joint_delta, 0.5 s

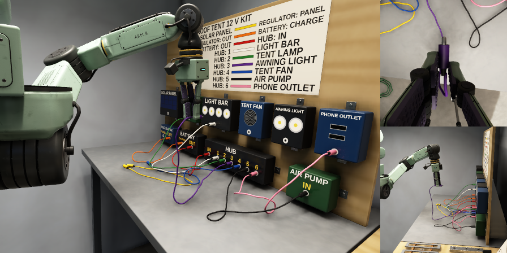R joints -76 113 59 110 -118 -104 -51, 619 92 279, 12 2 -99, 12 -99 -1, 12. Torso joints 617. Base. Camera 225 -441 350, 58 80 -16, 81 -58 5

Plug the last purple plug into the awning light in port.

R725508636379569561498488
